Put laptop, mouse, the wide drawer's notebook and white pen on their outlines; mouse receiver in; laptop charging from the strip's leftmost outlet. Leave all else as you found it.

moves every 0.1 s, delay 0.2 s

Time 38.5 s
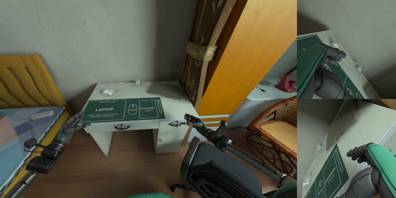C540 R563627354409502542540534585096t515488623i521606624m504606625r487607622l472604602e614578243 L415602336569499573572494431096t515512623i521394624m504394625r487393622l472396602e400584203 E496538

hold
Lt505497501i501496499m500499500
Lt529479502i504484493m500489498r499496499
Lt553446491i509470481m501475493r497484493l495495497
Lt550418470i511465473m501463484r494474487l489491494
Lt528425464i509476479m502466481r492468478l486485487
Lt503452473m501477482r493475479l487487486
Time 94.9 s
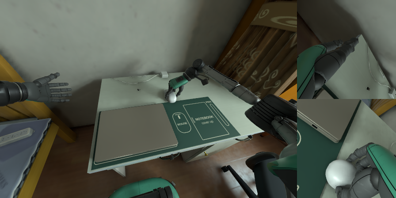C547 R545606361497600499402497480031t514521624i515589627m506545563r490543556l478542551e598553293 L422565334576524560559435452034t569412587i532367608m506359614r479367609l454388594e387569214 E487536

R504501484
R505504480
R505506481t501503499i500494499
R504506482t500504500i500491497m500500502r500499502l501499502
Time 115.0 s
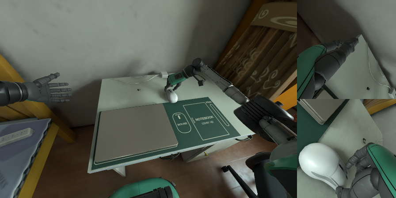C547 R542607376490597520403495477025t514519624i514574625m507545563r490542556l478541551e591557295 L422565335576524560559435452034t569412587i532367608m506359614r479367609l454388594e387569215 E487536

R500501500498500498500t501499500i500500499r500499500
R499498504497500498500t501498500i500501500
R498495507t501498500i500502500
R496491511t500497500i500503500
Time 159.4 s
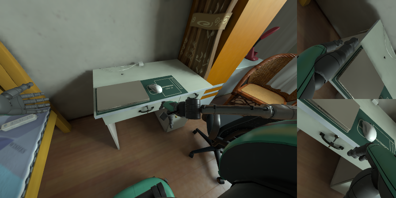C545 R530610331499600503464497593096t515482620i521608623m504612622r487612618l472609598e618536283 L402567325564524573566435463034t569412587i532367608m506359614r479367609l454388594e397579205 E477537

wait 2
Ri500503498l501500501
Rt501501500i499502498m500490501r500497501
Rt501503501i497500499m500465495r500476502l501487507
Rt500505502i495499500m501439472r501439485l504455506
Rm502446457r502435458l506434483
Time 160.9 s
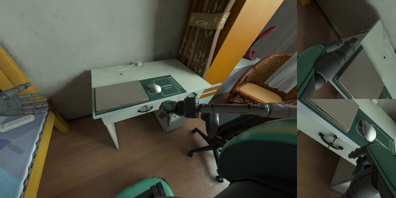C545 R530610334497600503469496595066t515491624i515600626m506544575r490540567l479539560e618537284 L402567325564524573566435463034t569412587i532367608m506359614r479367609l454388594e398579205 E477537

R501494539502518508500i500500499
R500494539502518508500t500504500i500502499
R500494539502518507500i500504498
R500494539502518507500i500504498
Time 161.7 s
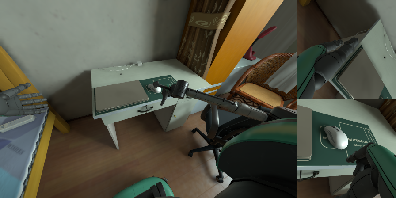C545 R529605367480597513520491598054t515499625i515592627m506544574r490540566l479539559e607559290 L402567325564524573566435463034t569412587i532367608m506359614r479367609l454388594e397579204 E477537

R498496538503518507500m500500501r500500501l500500501e474518514
R497498538503518507500i500501499
R494501538502518507500
R491506537502518508500i500504498
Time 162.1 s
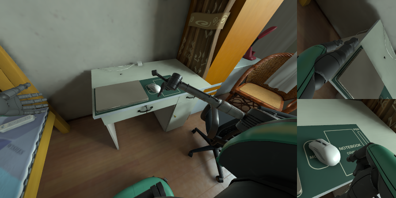C545 R529603383474594522545492589056t515497625i515594627m506544575r490540566l479539560e596567296 L402567325564524573566435463034t569412587i532367608m506359614r479367609l454388594e397579205 E477537

R488509538503518508500t500502500i500504499
R485512538503517507500t501529500i501479501m500500498r500500498l500500498
R486512532502515506500t503554491i503452494m500500497r500500497l501500497
R491507518501509503500t500494499i500513497m500500499r500500499l501500499
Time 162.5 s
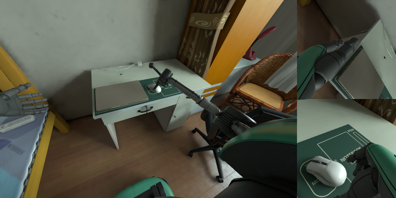C545 R524607399470590531566496575048t515504625i516589628m506544574r490540566l478539560e579573302 L402567325564524573566435463034t569412587i532367608m506359614r479367609l454388594e397579205 E477537

R498502506501504501500i499526497m500500501r500500501l500500501
Rt498495502i498505499
R501500499t499511499i499483498l500500501
R500502502501499500500t500510499i500488498
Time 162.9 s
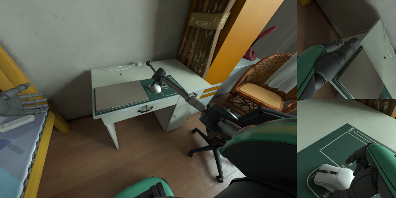C545 R521609404470589534573498569044t515507625i515588627m506544574r490540566l479539559e572574305 L402567325564524573566435463034t569412587i532367608m506359614r479367609l454388594e398579205 E477537

R498509507500497500500t500493499i500507498
R497516512500496500500t500485499i500515499
R498520512500496500500t500482500i500517500e493499504
R499522509500496500500t500484500i500515500
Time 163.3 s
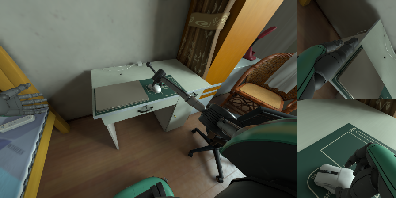C545 R521612407469589533570498571035t515513625i515581625m506544574r490540566l479539559e570574305 L402567325564524573566435463034t569412587i532367608m506359614r479367609l454388594e398579205 E477537

R500523505t500490500
R499521501
R500513499
hold
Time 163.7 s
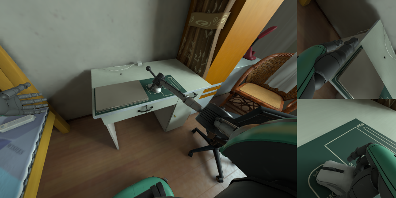C545 R520620410468589532568497574057t515497624i515596625m506543573r490540566l479539559e568574305 L402567325564524573566435463034t569412587i532367608m506359614r479367609l454388594e397579205 E477537

Rm500500502
hold
hold
R499510500m500500503
R499512500
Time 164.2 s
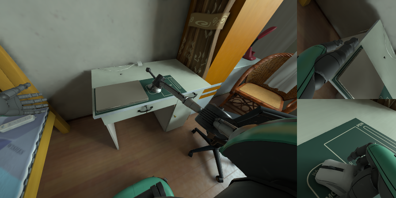C545 R521621410469589533568496573057t515497624i515596625m506543573r490540566l479539559e568574306 L402567325564524573566435463034t569412587i532367608m506359614r479367609l454388594e398579205 E477537

R500501501500500500500
R499501501499500500500
Rm501500503
hold
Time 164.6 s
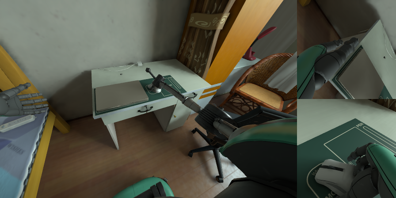C545 R521620410470589533568496573057t515497624i515596625m506543574r490540566l479539559e568574305 L402567325564524573566435463034t569412587i532367608m506359614r479367609l454388594e398579205 E477537

L500500500
Rm500501502
hold
R499504499499500501500
R499506499m499501501
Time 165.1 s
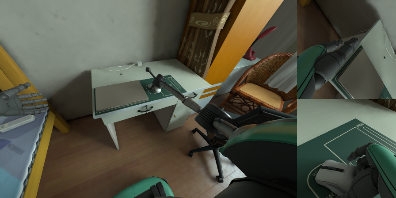C545 R521620410469589533568496573057t515497624i515596625m507543575r490540566l479539559e568574306 L402567325564524573566435463034t569412587i532367608m506359614r479367609l454388594e398579205 E477537

R499508499
R500501501500500500500
R500500500
R500500501500500501500
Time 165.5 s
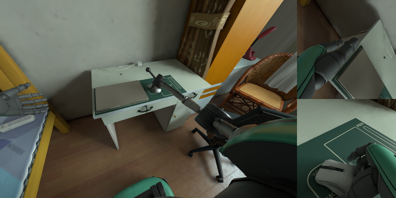C545 R521620410469589533568496573058t515497624i515596625m506544575r490540566l479539559e568574306 L402567325564524573566435463034t569412587i532367608m506359614r479367609l454388594e398579205 E477537

Rm500500501
hold
hold
R499501500i500499500
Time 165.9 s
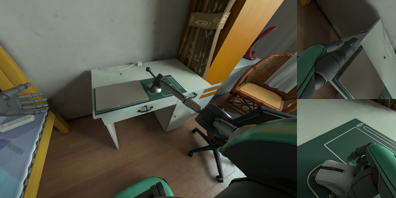C545 R521620410469589533568497573058t515497624i515596625m506544575r490540566l479539559e568574305 L402567325564524573566435463034t569412587i532367608m506359614r479367609l454388594e398579205 E477537

R499501499499500501500t500505500i500495500m500499500
Rm500500499
Rt500505500i500495500
Rt500504500i500495500
Rt500504500i500495500
Rt500504500i500495500m500500501
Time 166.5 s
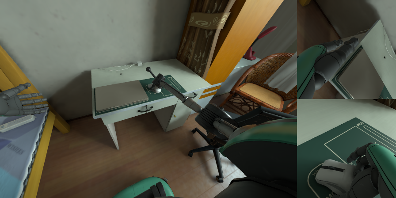C545 R520620410468589532568498573049t515503624i515590625m506544574r490540566l479539559e568574305 L402567325564524573566435463034t569412587i532367608m506359614r479367609l454388594e398579205 E477537

Rt500504500i500495500
Rt500504500i500495500
Rt500504500i500495500
Rt500504500i500499500
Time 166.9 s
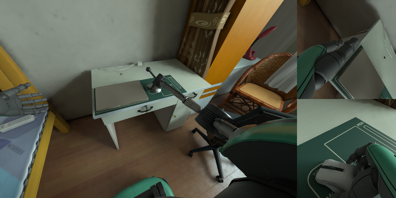C545 R520620409468589532568498573042t515507624i515584625m506544574r490540566l479539559e568574305 L402567325564524573566435463034t569412587i532367608m506359614r479367609l454388594e398579205 E477537

Rt500504500
Rt500504500
Rt500503500
Rt500503500
Rt500504500
Rt500501500i500498500
Rt501504500i501493500m500500499r500500499l500500499
Rt500507499i501490499m500500497r500500497l501500497
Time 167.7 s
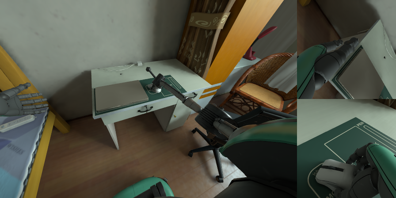C545 R520620409468589532568498573033t515514624i515581625m506544572r490540564l479539558e568574305 L402567325564524573566435463034t569412587i532367608m506359614r479367609l454388594e397579205 E477537

hold
Rt500509499i501491500m500500497r500500497l501501497
Ri501491500m500500497r500500497l501500497
Rm500500497l500500498
Rm500500497r500500497l500500498
R498500500501504500500
R494500500501510500500m500500497r500501497l500501498
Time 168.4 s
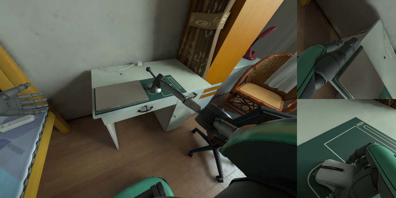C545 R520620409468589532568498573033t515515624i515582625m506544568r490540560l479539554e568574305 L402567325564524573566435463034t569412587i532367608m506359614r479367609l454388594e397579205 E477537

R491500499500514500500
R490500499499515500500t500507499m500500497l500501498
R490500499500515500500m500500497r499501498
R490500499500515499500
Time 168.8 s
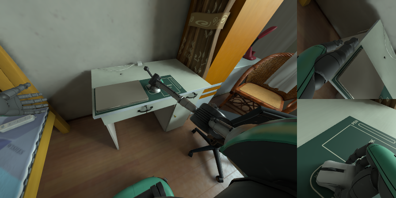C545 R518620409473589537579498561032t515516624i515582626m506544565r491541558l479540552e561574306 L402567325564524573566435463034t569412587i532367608m506359614r479367609l454388594e397579205 E477537

R491501499500516499500
R491501500500516500500t501506500m500501499r500502499l500501499
R492500500500512500500
hold
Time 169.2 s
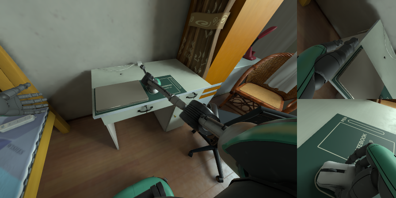C545 R515620409482589542591498542032t514516624i515582626m506544563r490542556l478541551e549572309 L402567325564524573566435463034t569412587i532367608m506359614r479367609l454388594e397579205 E477537

hold
hold
R500501500500501500500
R500501501500504500500t502507499i500491499
R499501501500507500500
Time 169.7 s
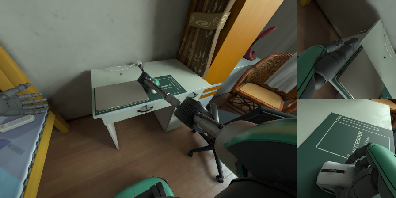C545 R514620409485589543593498537032t515516624i515581626m506545562r490543556l478542550e546571309 L402567325564524573566435463034t569412587i532367608m506359614r479367609l454388594e397579205 E477537

R499501502500509500500
R499500502500509500500
R499500501
hold
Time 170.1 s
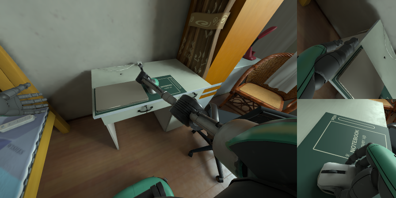C545 R514620410489589544596498527033t515515624i515580625m506545562r490543556l478542550e539567310 L402567325564524573566435463034t569412587i532367608m506359614r479367609l454388594e398579205 E477537

R500500500500501499500
hold
hold
Rt500506500i500494500
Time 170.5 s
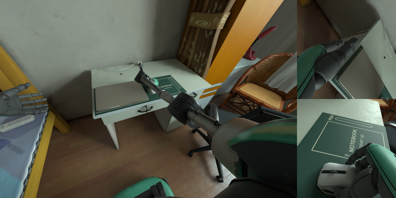C545 R513620410491589544597498525032t516515624i515580625m506545562r490543556l478542550e538566311 L402567325564524573566435463034t569412587i532367608m506359614r479367609l454388594e397579205 E477537

Rt500502500i500498500
Rt500499500i500501500
Rt500499500i500501500
Rt500498500i500502500
Rt500498500i500502500
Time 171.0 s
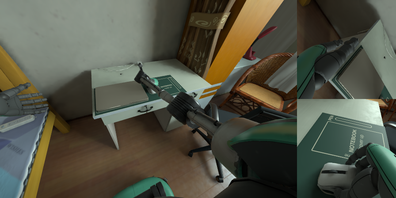C545 R513620410491589544597498525035t516514624i515582625m506545562r490543556l478542550e538566310 L402567325564524573566435463034t569412587i532367608m506359614r479367609l454388594e398579205 E477537

Rt500493500i500505500m500499502r500499501l500499501
Rt500489500i500509500m500500502r500499502l501497503
Ri500507500m500499508r500498506l500499504
Rm500501507r500499504l500499503
Rm500500506l501500506
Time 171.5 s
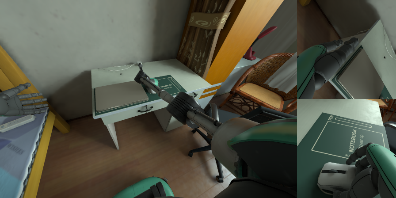C545 R513620410491589544597497525047t516505625i515589626m506545564r490542557l478540552e537566310 L402567325564524573566435463034t569412587i532367608m506359614r479367609l454388594e398579205 E477537

Rm500499505r500498503
Rt499500500r500498503
Rr500499503l500500502
Rm500500501r500500502
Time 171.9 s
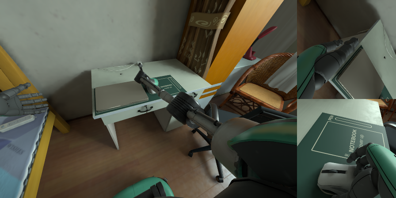C545 R513620410491589544597497525051t516502624i515591626m506544573r490540562l479539558e537566310 L402567325564524573566435463034t569412587i532367608m506359614r479367609l454388594e398579204 E477537

R501498500
R502488498r500501501
R502477496r500501501
R502470495r500501501
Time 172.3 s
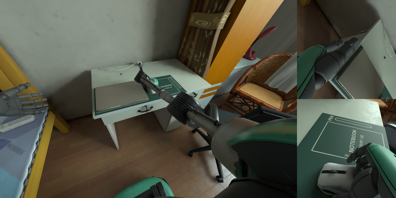C545 R514618410491589544597497525050t515502624i515591626m506543574r490539565l479539560e539566310 L402567325564524573566435463034t569412587i532367608m506359614r479367609l454388594e398579204 E477537

R502472494
R502482496
hold
hold
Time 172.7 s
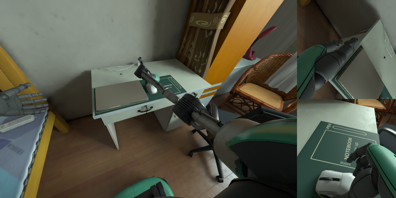C545 R514608408491589545597498525050t515502624i515591626m506543574r490540566l479539560e544568311 L402567325564524573566435463034t569412587i532367608m506359614r479367609l454388594e397579205 E477537

hold
R503499487504494496500t500503500i500498500e523514493
R506500473508488492500t500508500i500493500e543526485
R508502463509485490500t500512500i500489500e551528480
R508501463509485490500t500512500i500489500e547521480
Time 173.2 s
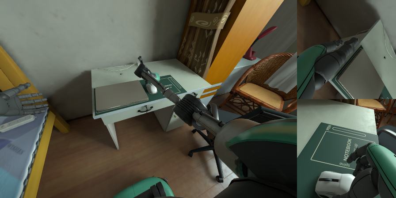C545 R515607404492588547595493530048t515503624i515590626m506543574r490540566l479539560e553573308 L402567325564524573566435463034t569412587i532367608m506359614r479367609l454388594e398579204 E477537

R508502463509486489500t500511500i500489500e545514480
R507502464509486489500t500509500i500495500
R507502464509485489500t500503500i500494500
R508502464509485490500t500502500
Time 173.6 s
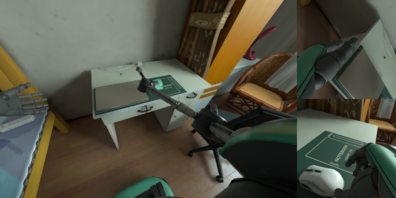C545 R519608390494582557585474546028t515517624i515576626m506543574r490540566l479539560e571579300 L402567325564524573566435463034t569412587i532367608m506359614r479367609l454388594e398579204 E477537

R509502464509485490500t500499500i500498500
R508501465509485490500t501516497i502484496m500500499r500500499l500500499e537491485
R507502465509486489500t500502500i500498500m500501500r500500501l501500500e534487487
R507503466509486489500t501510498i501489498r500500499l500500499
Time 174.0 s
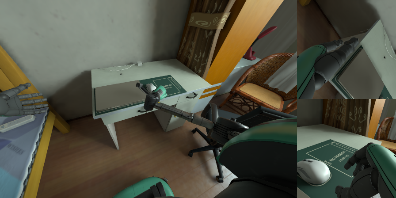C545 R522608375492575566568456558023t515520624i515573626m506543574r490540566l479539560e587578292 L402567325564524573566435463034t569412587i532367608m506359614r479367609l454388594e397579205 E477537

R507506468509486490500t500494501i499507501m500500501r500500501l500500501
R505510471508485490500
R503513476509485490500i499507501
R501516480509486489500
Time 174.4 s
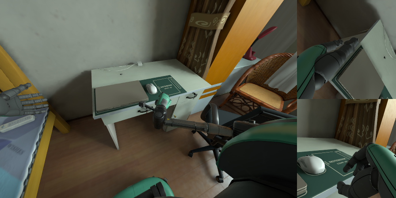C545 R525610362489567573548439563014t515526624i516566624m506544574r490540566l479539560e599573287 L402567325564524573566435463034t569412587i532367608m506359614r479367609l454388594e398579205 E477537

R500520484509486490500
R498523487509485490500l500500499
R497526489509485490500
R496528491509486490500
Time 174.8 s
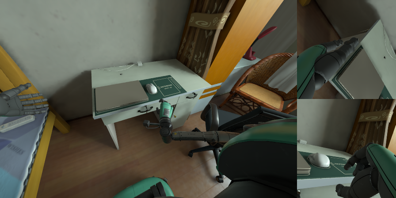C545 R524616354482559578525426562020t515522624i515571625m506543574r490540566l479539560e603572284 L402567325564524573566435463034t569412587i532367608m506359614r479367609l454388594e398579205 E477537

R495529492509486490500
R495529493509485489500e494506502
R495528495509485489500e493506504
R495527500508486490500e490507504
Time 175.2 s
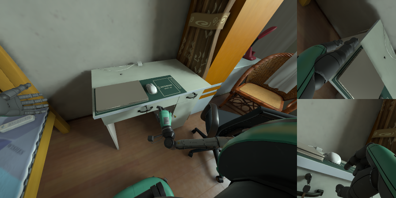C545 R522629350473551581497415553020t515522624i515571625m506543574r490540566l478539559e601574283 L402567325564524573566435463034t569412587i532367608m506359614r479367609l454388594e398579205 E477537

R492527508505491494500
R490526516502496497500
R489526522
R490522525
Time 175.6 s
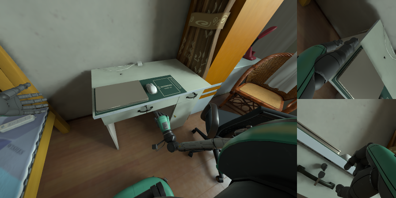C545 R518641353466547581482412544020t515522624i515571625m506543574r490540566l478539559e594579285 L402567325564524573566435463034t569412587i532367608m506359614r479367609l454388594e397579205 E477537

R493513517500500500500
hold
hold
hold
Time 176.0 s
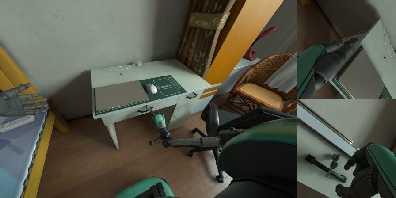C545 R515647360466547581482412543020t515522624i515571625m506543574r490540566l478539559e587583286 L402567325564524573566435463034t569412587i532367608m506359614r479367609l454388594e398579204 E477537

hold
hold
R496504509
R491507517
